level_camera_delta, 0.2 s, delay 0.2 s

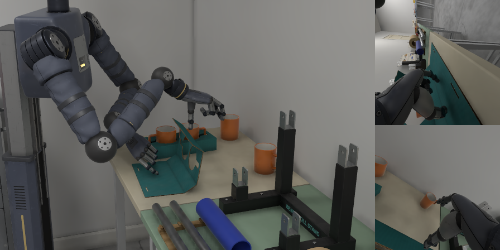R 63 566 1727, 25 97 6, 94 -25 23, 96, tips 15 -9 124, 24 102 125, 6 102 125, -10 41 66, -21 39 60. L -117 751 1770, 69 70 17, -25 2 97, 42, tips 13 -9 123, 23 -87 125, 6 -43 74, -10 -40 66, -22 -39 60. Base. Camera 1622, 0 32 95, 100 0 0

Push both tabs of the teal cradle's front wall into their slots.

R528531525492500532499t500500500i500500500m500500500r500500500l500500500 L466484482515490490506t502505500i495498499m500500500r500500500l500500500 B500500500
